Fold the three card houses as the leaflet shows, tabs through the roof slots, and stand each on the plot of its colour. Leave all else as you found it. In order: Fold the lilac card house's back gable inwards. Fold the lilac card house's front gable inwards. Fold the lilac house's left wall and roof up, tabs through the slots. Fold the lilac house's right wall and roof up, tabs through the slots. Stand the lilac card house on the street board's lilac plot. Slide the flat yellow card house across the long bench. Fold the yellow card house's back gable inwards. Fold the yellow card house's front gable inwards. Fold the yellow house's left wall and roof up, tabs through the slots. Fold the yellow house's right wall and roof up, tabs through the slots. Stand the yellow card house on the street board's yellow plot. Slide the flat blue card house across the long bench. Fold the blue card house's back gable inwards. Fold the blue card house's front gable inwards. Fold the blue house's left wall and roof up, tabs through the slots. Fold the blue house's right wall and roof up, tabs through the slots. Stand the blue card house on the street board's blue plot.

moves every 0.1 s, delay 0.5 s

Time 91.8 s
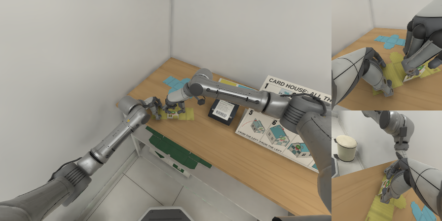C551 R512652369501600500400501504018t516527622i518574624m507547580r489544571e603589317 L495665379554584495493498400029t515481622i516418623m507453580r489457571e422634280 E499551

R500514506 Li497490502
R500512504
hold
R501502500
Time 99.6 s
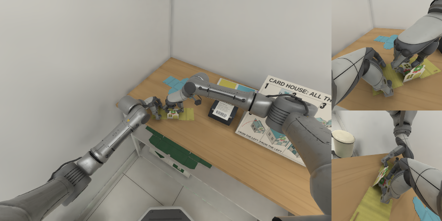C552 R512663377502600500400502504018t516527622i518574624m507547580r489544571e596593318 L495665379554584495493499400029t514481622i516417624m507453580r489457571e422634280 E499551

R523495500499514500500
R523497500499515500500
R521497500500515500500
R513498500500509500500e511497493
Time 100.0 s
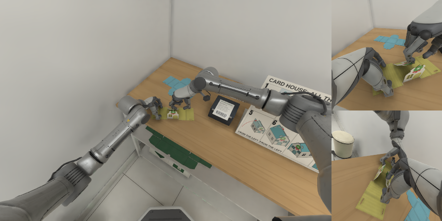C551 R523654377502600501401501511018t516527622i518574624m507547580r489544571e607588315 L495665379554584495493499400029t514481622i516418624m507453580r489457571e422634280 E499551

R504499500500503500500
hold
hold
hold
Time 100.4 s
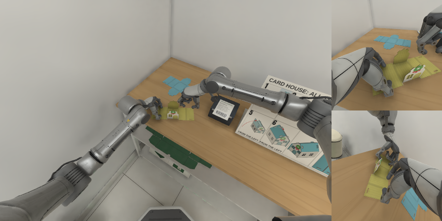C551 R533652377501600500405501532018t516527622i518574624m507547580r489544571e616587309 L495665379554584495493499400029t514481622i516418624m507453580r489457571e422634280 E499551

hold
R499501501 Li497495502
R499501502 Lt499504503
hold
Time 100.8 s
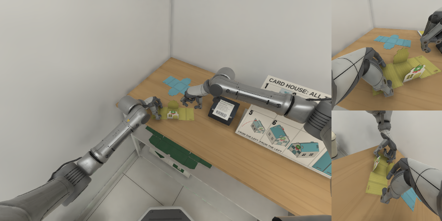C551 R534652377501600500406501535018t516527622i518574624m507547580r489544571e617586308 L495665379554584495493499400029t514481622i516417624m507453580r489457571e422634280 E499551

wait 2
R507502499500513500500 L499510497
R514505499500526501500 L499506497
R516507498501530501500 L499506497i498495501
R514507498501531500500
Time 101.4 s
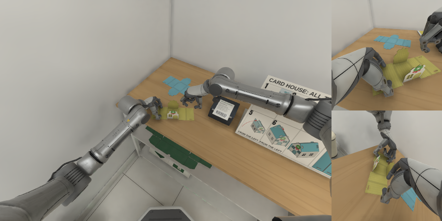C551 R534652377501600500406501535018t516527622i518574624m507547580r489544571e617586308 L495665379554584495493499400029t514481622i516417624m507453580r489457571e422634280 E499551

R510508498501531500500 Lt499505501
R506509499501531500500 L499506498
R503510499501531500500 Li498497500
R502511499501531499500 Lt499506500
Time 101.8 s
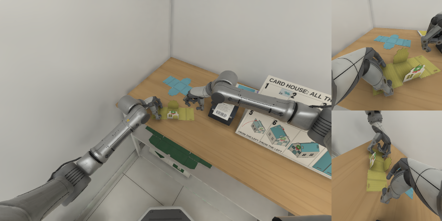C552 R539654376500600499421501561018t516527622i518574624m507547580r489544571e621592301 L495665378554584494493498400029t515480623i516417624m507453580r489457571e422634279 E499551

R502511499501531499500
R502510499501530499500
R501508499501524499500 Li498498501
R501506499500517499500
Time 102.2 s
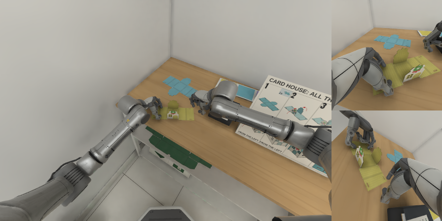C552 R542657376499600499456500590018t516527622i518574624m507547580r489544571e618605293 L495665378554584494493498400029t515480623i516417624m507453580r489457571e422634279 E499551

R500503499500509499500
hold
R500500500 Li498499501
Lt499504501
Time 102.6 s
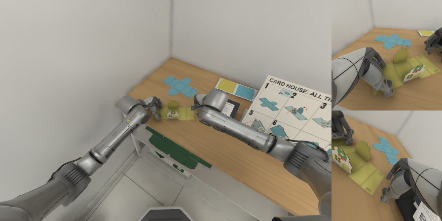C552 R544662376499600500497500600018t516527622i518574624m507547580r489544571e608617288 L495665378554584495493498400030t514481622i516417623m507453580r489457571e422634279 E499551

R499501499500500499500
R497505498500500494500 Lt499503500
R495509498500500490500 L499504497
R493509499500500492500
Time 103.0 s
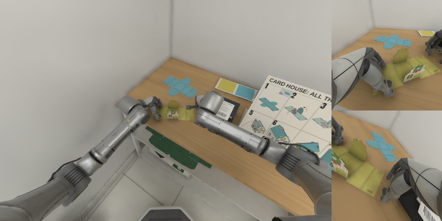C552 R544663376500600500505500600018t516527622i518574624m507547580r489544571e606619288 L495665378554584495493498400030t514482622i516417624m507453580r489457571e422634279 E499551

R493506500 Lt500501500i499500500
R494503499 L499504498
R494502499499500500500
R495500499t500501500 Lt500500501
R497497499 Lt500499501i499501501
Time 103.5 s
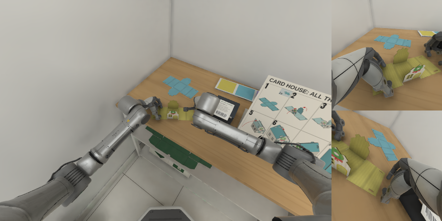C552 R543665376508600500505500600018t516527622i518574624m507547580r489544571e603620290 L495665378554584495493498400031t514483622i516417624m507453580r489457571e422634279 E499551

R497492499500500503500i500501500 Li499502501
R497488499500500506500i500501500 Lt500498501
R497490499
Ri500501500 Lt500497500i499502500
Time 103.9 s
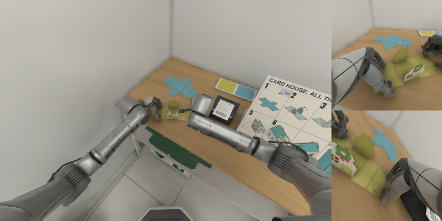C552 R541666376511599500505500600017t516527622i517573623m507547580r489544571e600620291 L495665378554584495493498400032t514483622i516416623m507453580r489457571e422634279 E499551

hold
hold
R494489500501499505500e503496502 L499505498t500497500i499503500
R490480500501499508500 L499506498
